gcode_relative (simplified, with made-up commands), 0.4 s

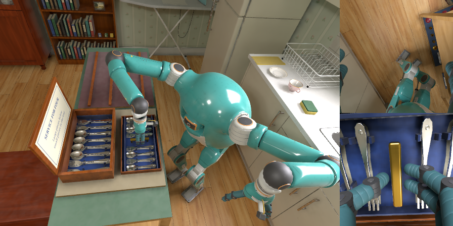R 412 -96 50, 1 -1 -100, 51 86 0, 19, tips 0 -18 146, 12 18 147, -12 17 147. L 319 440 186, -1 0 -100, 57 -82 -1, 126, tips 0 75 145, 12 -74 147, -12 -74 147. Base. Camera 747 426 914, -48 -48 -73, -77 63 10

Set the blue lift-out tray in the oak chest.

T1 G91 G1 X0.0 Y0.0 Z0.0 A0.0 B0.0 C0.0 S0.0
T1 M100 (thumb) 0.0 1.2 -0.7
T1 M100 (index) 0.0 -3.6 0.0
T1 M100 (middle) 0.0 -0.6 -0.6
